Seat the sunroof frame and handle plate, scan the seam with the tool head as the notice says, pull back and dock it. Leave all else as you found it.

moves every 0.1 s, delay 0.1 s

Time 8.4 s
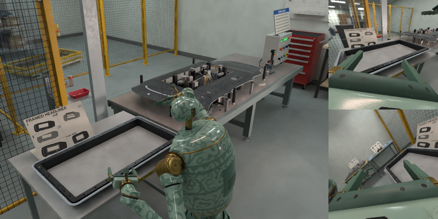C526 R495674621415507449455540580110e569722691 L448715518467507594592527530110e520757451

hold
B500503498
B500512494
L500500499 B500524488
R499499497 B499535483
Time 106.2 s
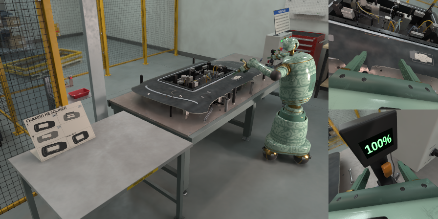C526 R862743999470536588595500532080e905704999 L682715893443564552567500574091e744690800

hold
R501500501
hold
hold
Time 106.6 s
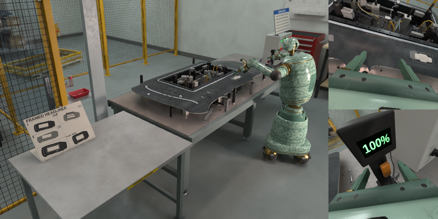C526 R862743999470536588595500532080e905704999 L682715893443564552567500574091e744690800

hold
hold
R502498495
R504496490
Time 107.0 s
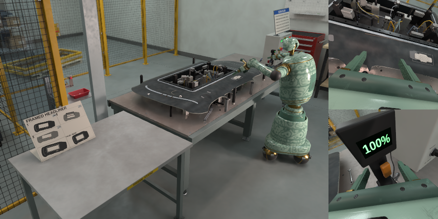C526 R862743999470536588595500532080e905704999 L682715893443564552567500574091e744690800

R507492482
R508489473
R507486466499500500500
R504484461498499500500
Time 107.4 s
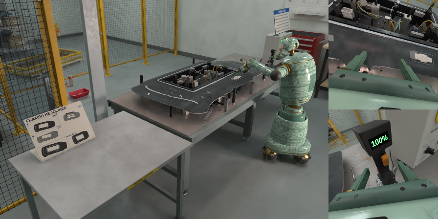C526 R865740999470537588595500532080e913703999 L682715893443564552567500574091e744690800

R497484457497499499500
R489485455496499499500
R482486454494498498500e516501483
R477486454494497498500
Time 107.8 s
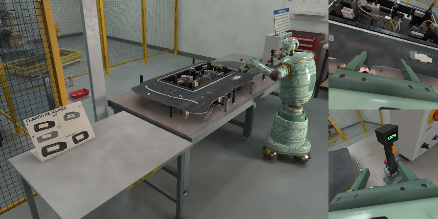C526 R864733999470540587594500533080e925701999 L682715893443564552567500574091e744690799

R475486454494497498500
R476487453493498497500
R475486453493498497500
R476486454493498498500
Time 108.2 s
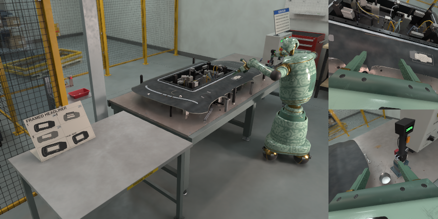C526 R854727999469549582593500536080e929701999 L682715893443564552567500574091e744690799

R478488458494498498500
R481490464495498498500
R486493475496499498500
R491496484497499499500
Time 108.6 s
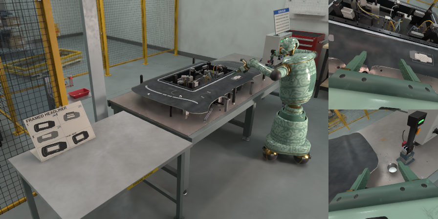C526 R844721999469557576592500538080e928700999 L682715893443564552567500574091e744690800

R496498492
hold
hold
hold
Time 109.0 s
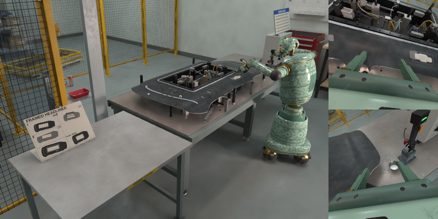C526 R842721999469558575592500539080e927699999 L682715893443564552567500574091e744690800

hold
hold
hold
hold
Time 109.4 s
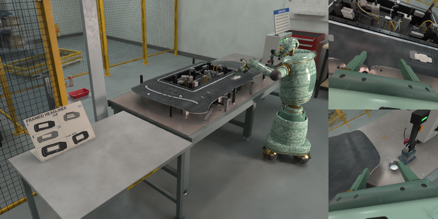C526 R842721999468558575592500539080e927699999 L682715893443564552567500574091e744690799

hold
hold
hold
hold
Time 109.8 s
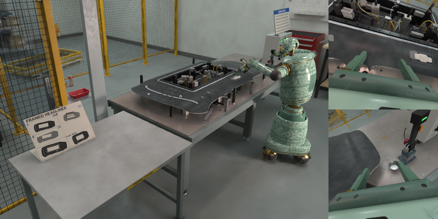C526 R842721999468558575592500539080e927699999 L682715893443564552567500574091e744690799

hold
hold
hold
hold
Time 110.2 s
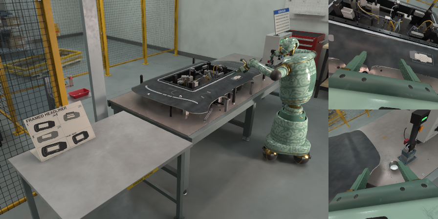C526 R842721999468558575592500539080e927699999 L682715893443564552567500574091e744690799

hold
hold
hold
hold
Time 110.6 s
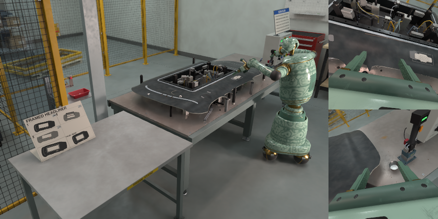C526 R842721999468558575592500539080e927699999 L682715893443564552567500574091e744690799

done
